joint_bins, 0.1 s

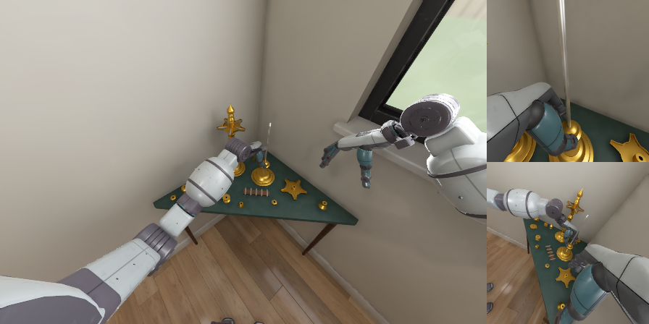R joints 39 57 -18 121 76 -90 1, 527 -293 352, -23 -6 -97, 71 67 -21, 119, tips 21 -14 152, 30 130 154, 6 130 154. L joints 39 13 -33 90 24 -60 44, 753 -39 133, 1 -47 -88, -100 -2 0, 18, tips 22 -30 153, 24 -81 155, 9 -55 79. Torso joints 547. Base. Head 6 48. Camera 135 8 804, 67 7 -74, 10 -100 0

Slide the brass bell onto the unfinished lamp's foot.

128 128 128 128 128 128 128 255 128 128 128 128 128 128 128 128 128 127 127 128 124 128 133 126 6 128 128 128 128 128 128 128 128 128 128 128 128 128 128 128
